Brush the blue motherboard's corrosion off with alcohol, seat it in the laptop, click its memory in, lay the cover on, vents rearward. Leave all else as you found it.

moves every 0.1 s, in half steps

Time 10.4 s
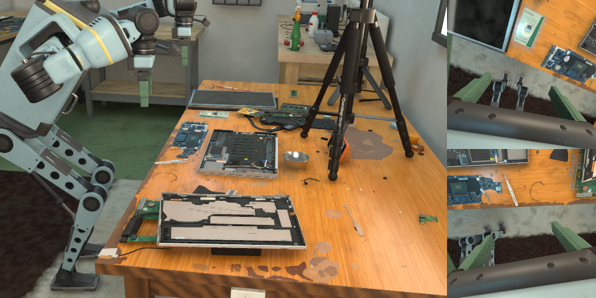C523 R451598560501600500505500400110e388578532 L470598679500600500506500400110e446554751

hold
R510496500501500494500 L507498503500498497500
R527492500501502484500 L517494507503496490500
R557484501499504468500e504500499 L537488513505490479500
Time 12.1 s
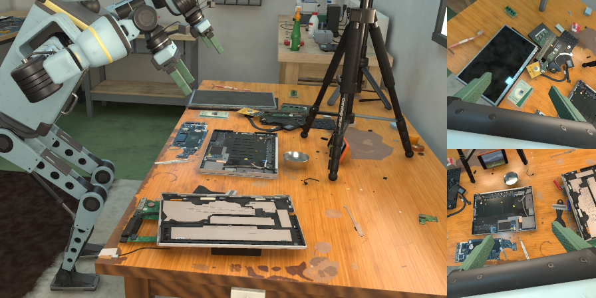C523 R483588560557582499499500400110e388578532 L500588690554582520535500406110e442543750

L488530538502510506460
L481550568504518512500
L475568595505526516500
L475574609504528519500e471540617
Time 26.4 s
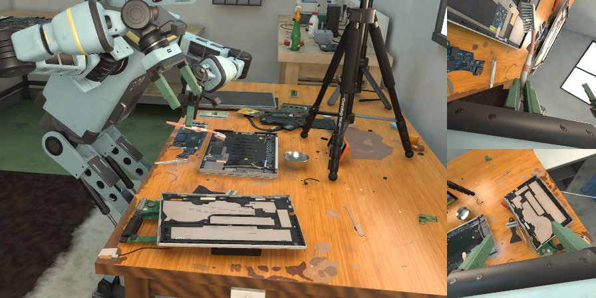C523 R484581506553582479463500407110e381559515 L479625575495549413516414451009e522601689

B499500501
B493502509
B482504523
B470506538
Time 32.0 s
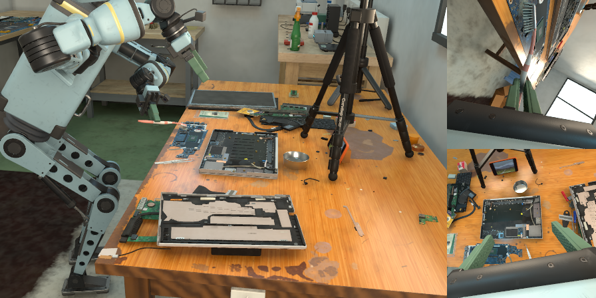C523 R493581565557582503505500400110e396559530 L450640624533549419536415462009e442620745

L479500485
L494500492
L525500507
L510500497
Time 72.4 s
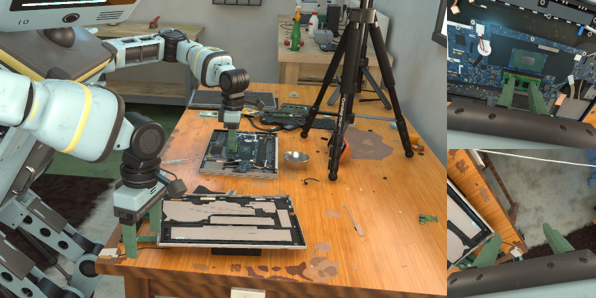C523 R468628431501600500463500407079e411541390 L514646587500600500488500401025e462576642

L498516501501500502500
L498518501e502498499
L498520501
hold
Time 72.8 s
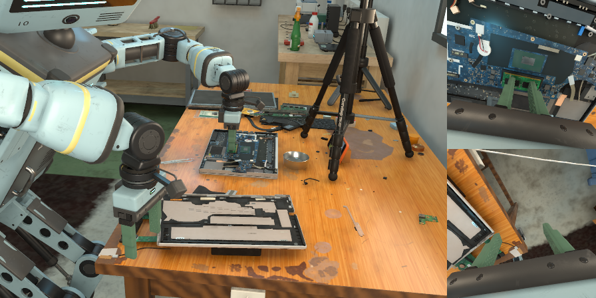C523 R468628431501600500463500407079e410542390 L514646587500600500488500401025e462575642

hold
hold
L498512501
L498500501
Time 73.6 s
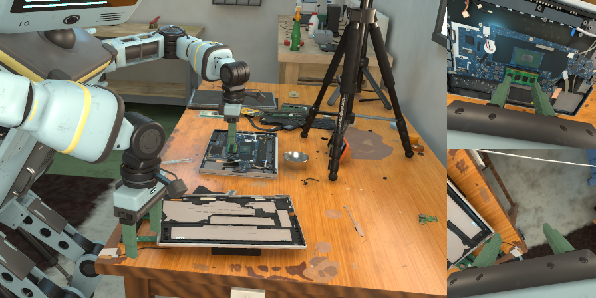C523 R468628431501600500463500407079e410542390 L514639587499600500488500401048e462572642

L500458500500500500540
L500474500500500500540
L500488500500500500533
hold
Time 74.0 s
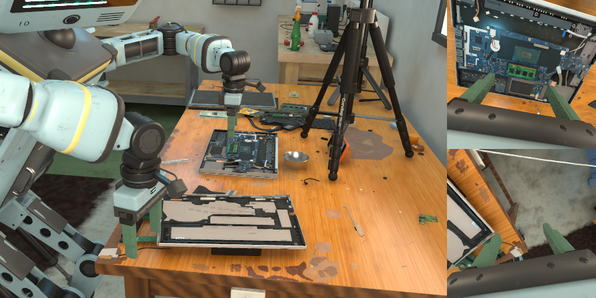C523 R468628431501600500463500407079e410542390 L514632587499600500488500401106e461570643

hold
hold
hold
R490486497516502488500e449508478
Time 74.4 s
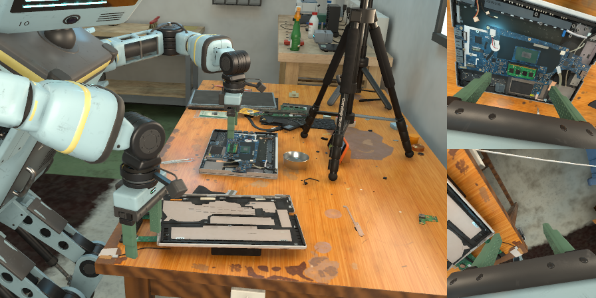C523 R468628431501600500463500407079e410542390 L514632587499600500488500401110e461570643

R481470494532504479500e396544449
R476464495538504475531e378588440
R484476499532504479500
R497484502525502484500
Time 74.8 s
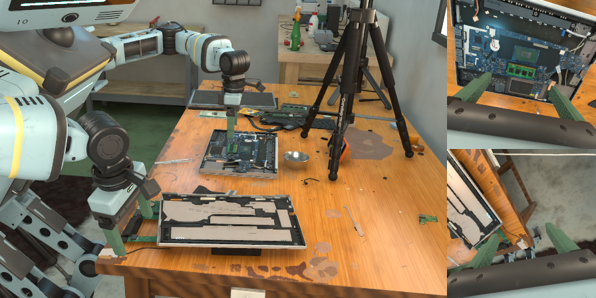C523 R464622430518596524463529412096e388557380 L513632587499600500488500401110e461570643

R501488504523502488500
R498488504522502486500e467654492
R497488502522502486500e475674506
R498488501522502486500
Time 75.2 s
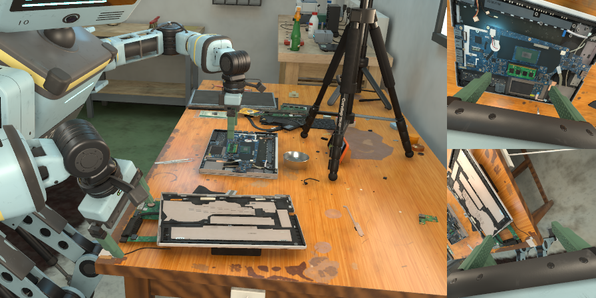C523 R463619431528588539466547419110e380589378 L514632587499600500488500401110e461570643

R506486508533504481500
R517488517550506471500
R532492524565506463500
R552504534572504460500
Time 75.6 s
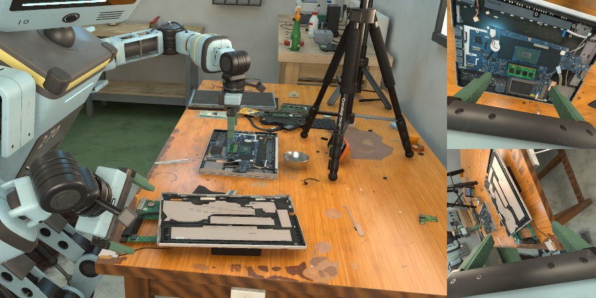C523 R467617434545561565477578442110e374618389 L514632587499600500488500401110e461570643

R567514541574504459500
R565518539560502467500
R551516530542502477500
R529510516522502489500
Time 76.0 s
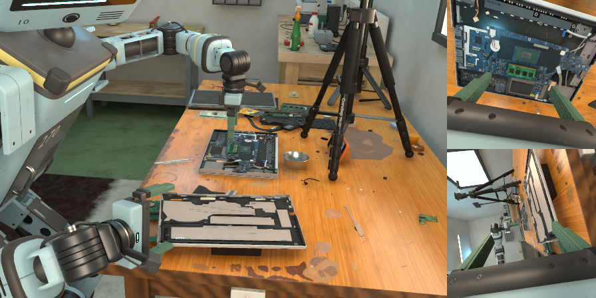C523 R480620441556514582499599483110e378641407 L514632587499600500488500401110e461570643

hold
R500500500500500500500
hold
hold
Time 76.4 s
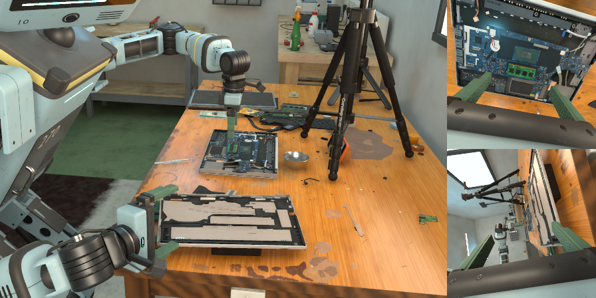C523 R481621442556511582500599486110e379643409 L514632587499600500488500401110e461570643

R501506504
R503516508
R508530514
R512540521
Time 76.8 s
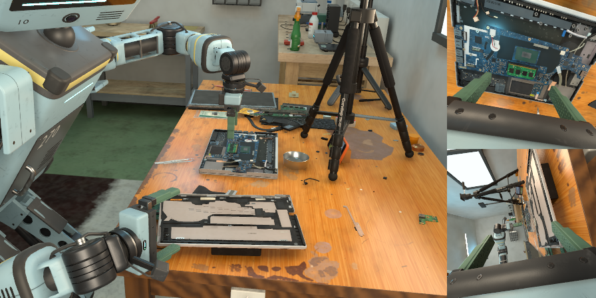C523 R482624444556511582500599486110e379644410 L514632587499600500488500401110e461570643

R516540525
R518534529
R522522531
R522512531
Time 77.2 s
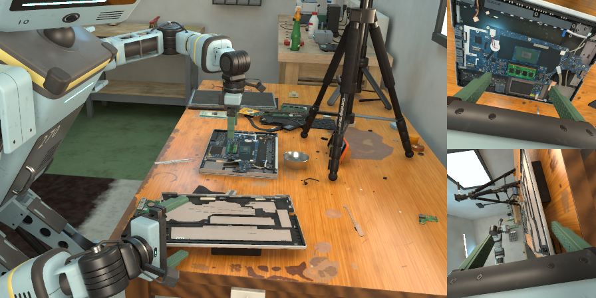C523 R486632450556511582500599486110e382647414 L514632587499600500488500401110e461570643

R521506532
R521506532
R516504525
R512502516
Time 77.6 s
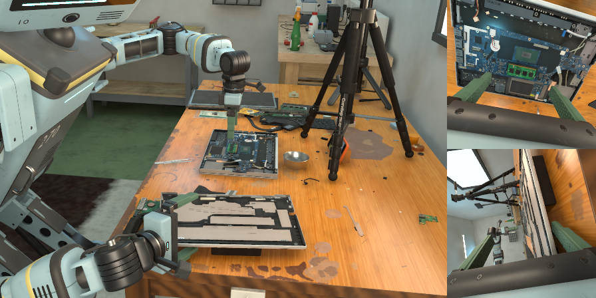C523 R491633456556512582500599486110e386648416 L514632587499600500488500401110e461570643

R506500508
hold
hold
hold
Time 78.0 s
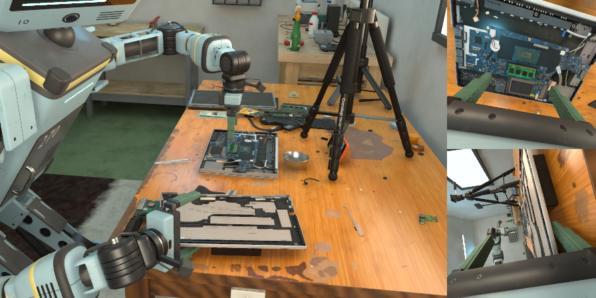C523 R491633457556512582500599486110e386649417 L514632587499600500488500401110e461570643

R500500500500500500460
R500500500500500500460
R500500500500500500460
R500500500500500500460
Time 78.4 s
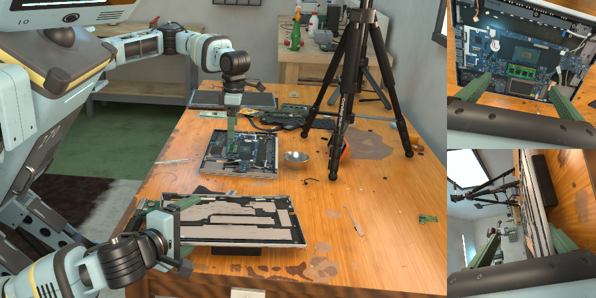C523 R491633457556512582500599486082e386649417 L514632587499600500488500401110e461570643

R500500500500500500460
R500500500500500500460
R500500500500500500460
R500500500500500500461
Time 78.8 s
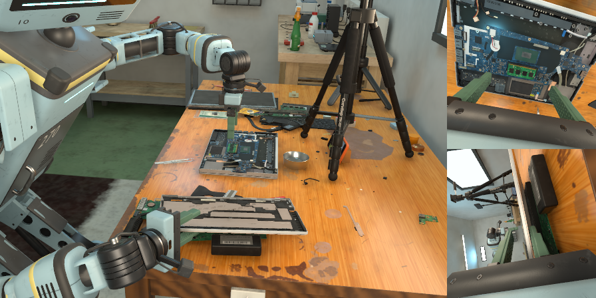C523 R491633457556512582500599486024e386649417 L514632587499600500488500401110e461570643

hold
hold
hold
hold
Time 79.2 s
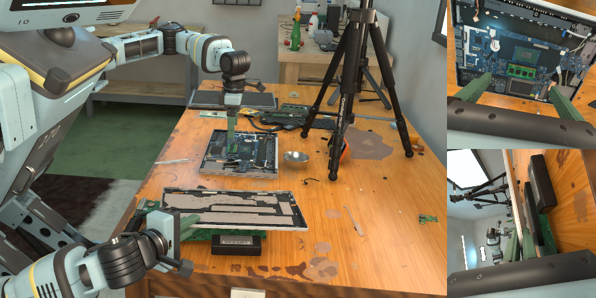C523 R491633457556512582499599486007e386648417 L514632587499600500488500401110e461570643

R500494500
R500484500
R500468500
R500452500
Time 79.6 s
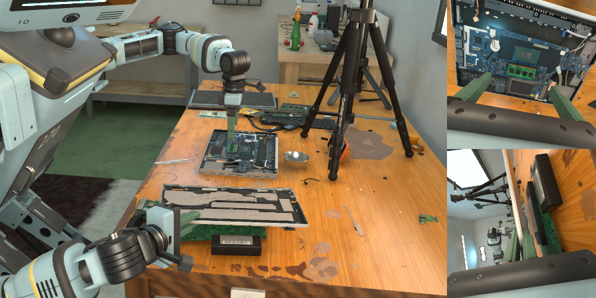C523 R491630457556512582499599485007e387648415 L514632587499600500488500401110e461570643

R500442500
R500440500
R500450500502500496500
R500466500
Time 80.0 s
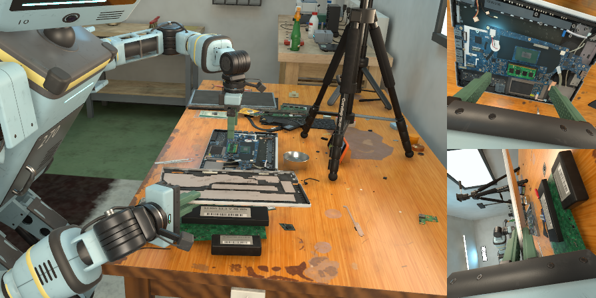C523 R491618458556512582500599485007e391644411 L514632587499600500488500401110e461570643

R500480500
hold
hold
hold
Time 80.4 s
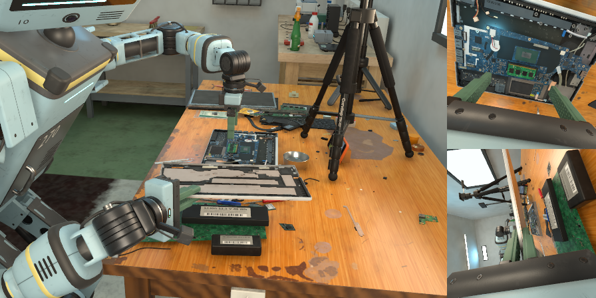C523 R491616458557511582500599486007e391644410 L514632587499600500488500401110e461570643

B500501500
B499503499
B497507498
B495510497
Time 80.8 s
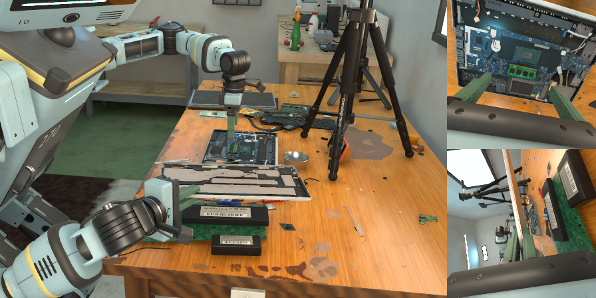C523 R491616458557511582500599486007e391644412 L514632588499600500488500401110e461570644

B493514496
B491517495
B490520494
B489523493
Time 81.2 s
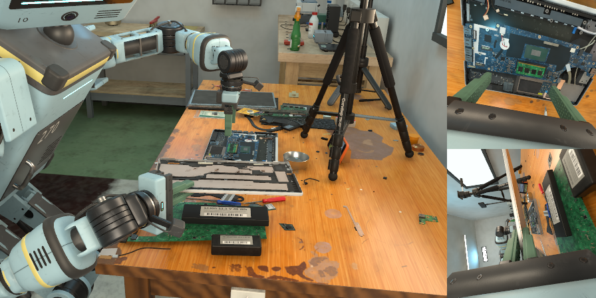C523 R487616464558511581500599486007e386644419 L512632593499600500486500401110e460570650

B488526492
B487528491
B485531491
B484533491
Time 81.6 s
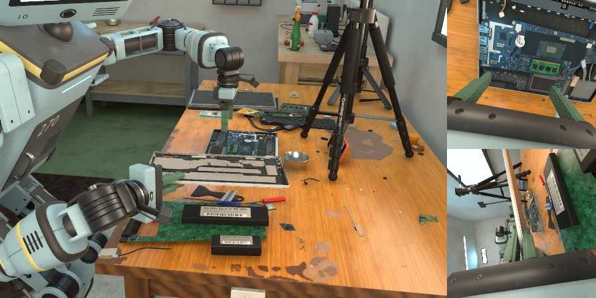C523 R482616474560511579500599486007e379644432 L509632603499600500484500401110e459570661

B484534490
B483536489
B482537489
B482539488
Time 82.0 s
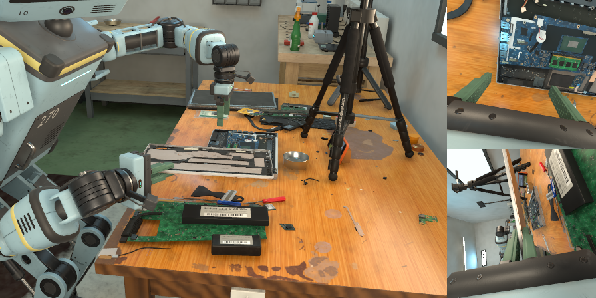C523 R475616487563511577499599486007e371644448 L506632615499600500480500402110e458570674

B482539488
B481539488
B481539489
B482539489
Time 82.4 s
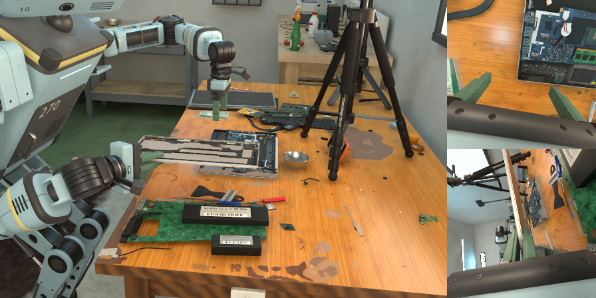C523 R467616502565511575499599486007e362644466 L504632628499600500477500403110e458570689

B482538489
B482537489
B483535489
B484534489
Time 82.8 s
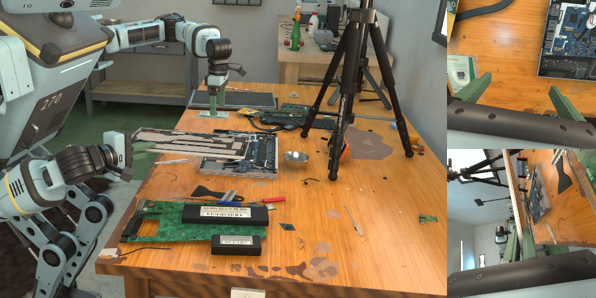C523 R461616516568511573498599486007e355644484 L502632641499600500474500404110e458570703

B485532490
B486530491
B487528492
B488525493
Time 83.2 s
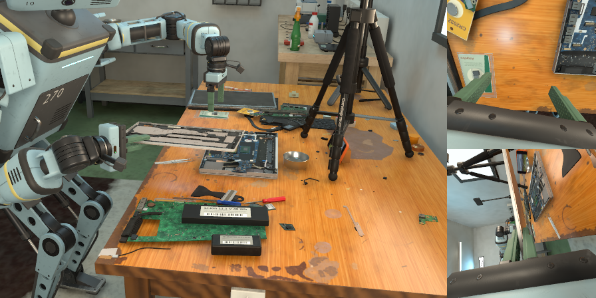C523 R456616527570511571498599486007e349644498 L500632651499600500471500404110e458570715

B489522493
B491519494
B492516495
B494512496
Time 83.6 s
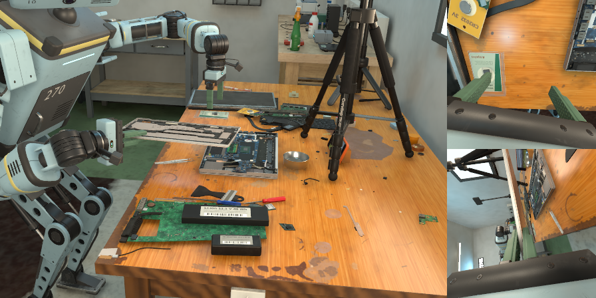C523 R453616535571511569498599486007e346644508 L500632658499600500469500405110e459570722

B496509497
B497506499
hold
hold
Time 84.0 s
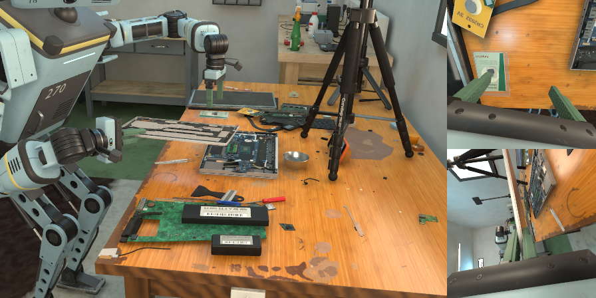C523 R452616538571512569498599486007e345644511 L499632660499600500469500405110e459570725

hold
hold
hold
R508484504509502506500
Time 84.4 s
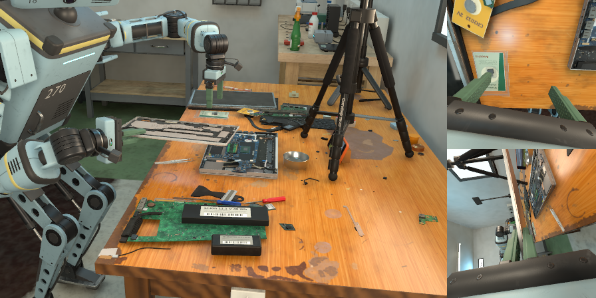C523 R452616537571511569498599486007e345644511 L499632660499600500469500405110e459570725

R519468509520506518500
R535446517532508531500
R546426523543512543500
R550420525548514546500
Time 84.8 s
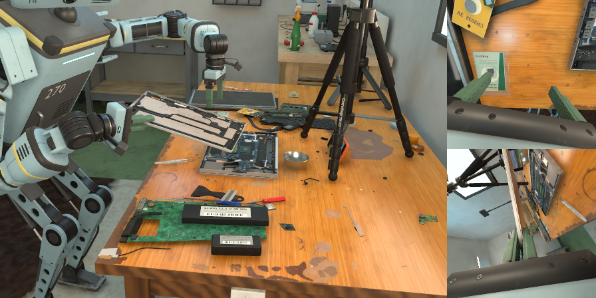C523 R459605540573513567475596509007e354639505 L499632660499600500469500405110e459570725

R550424528552516548500e578466481
R550434531555516549500e578474495
R550440531558516549500e578476502
R547450530559518551500e574480510
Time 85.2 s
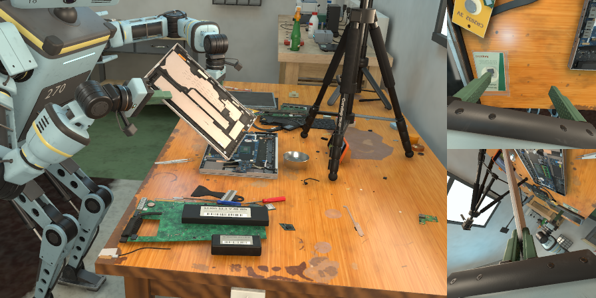C523 R470590547576515564446569549007e370632502 L499632660499600500469500405110e459570725

R544460530559518551500e568486519
R544470530560520548500e562494527
R541480529561520547500e555500534
R538492529561520547500e548506539
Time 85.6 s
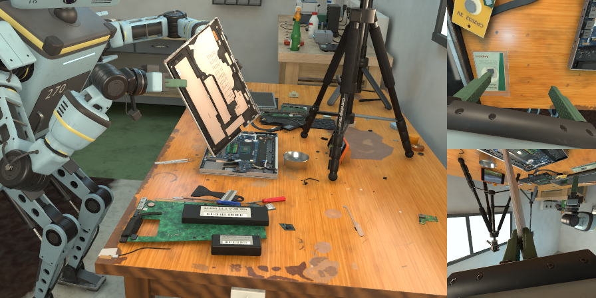C523 R480584553579517559439517577007e384630507 L499632660499600500469500405110e459570725

R537502527561520547500e543512545
R534512527562520544500
R534522527562522544500
R532534527563522546500
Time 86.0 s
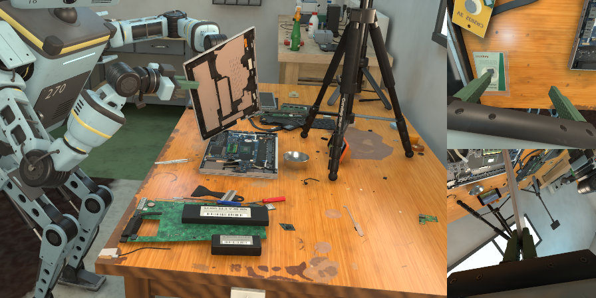C523 R488586559582518555456460580007e392633517 L499632660499600500469500405110e459570725

R529542526563520543500
R528554524565522542500
R525562524565522542500
R523572525565522542500
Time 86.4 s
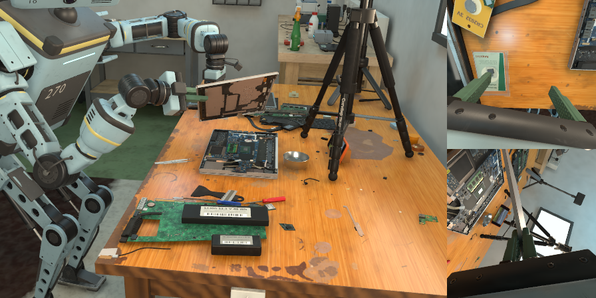C523 R494598565584520550487417554007e393641532 L499632660499600500469500405110e459570725

R522582524564522540500
R520588520561522537500
R517588520556520533500
R512570516543516525500
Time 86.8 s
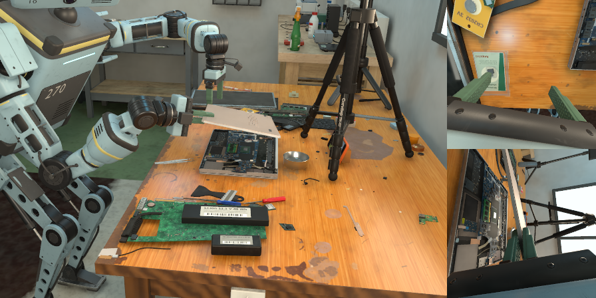C523 R499617569586522546520402510007e389650550 L499632660499600500469500405110e459570725

R507542510528510514500
R504522505515504507500
hold
hold
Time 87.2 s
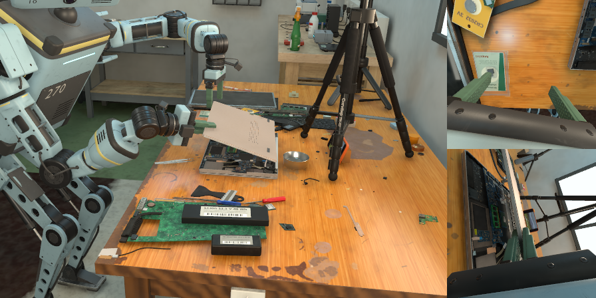C523 R500623571586523545527404496007e387651555 L499632660499600500469500405110e459570725

hold
hold
hold
R500496500
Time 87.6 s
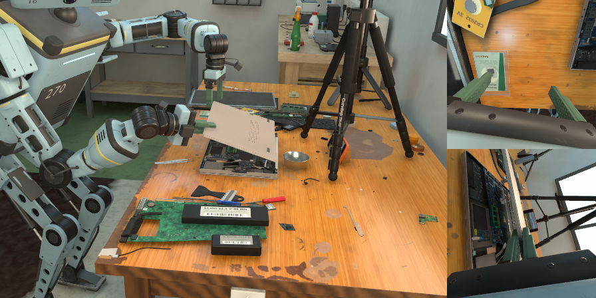C523 R500623571586523545527404497007e387651555 L499632660499600500469500405110e459570725

hold
hold
hold
R502508499502502499500
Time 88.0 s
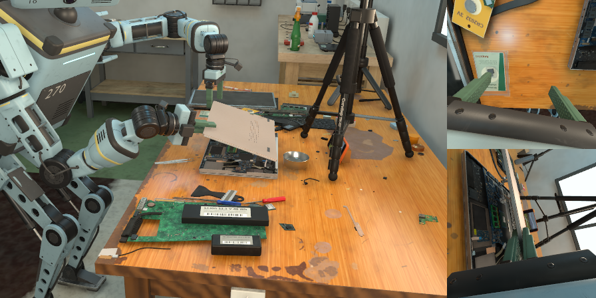C523 R500623571586523545527404497007e387651555 L499632660499600500469500405110e459570725

R503520498503504500500
R504528499
R504530499502502499500
R502528499502502499500
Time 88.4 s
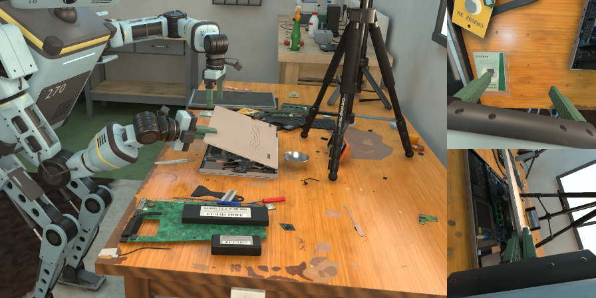C523 R501629570587523543527404495007e385652556 L499632660499600500469500405110e459570725

R500522500
R500514500
R500508500
R500504500
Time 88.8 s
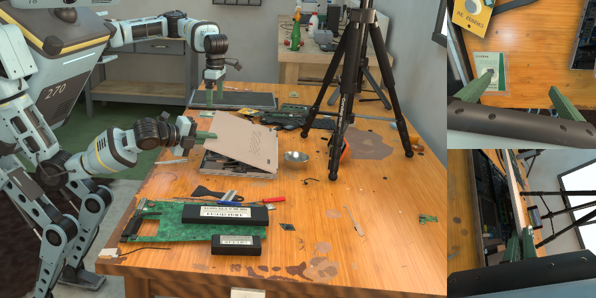C523 R501632570588522543527404495007e384653556 L499632660499600500469500405110e459570725

R500502500501500502500
hold
hold
hold
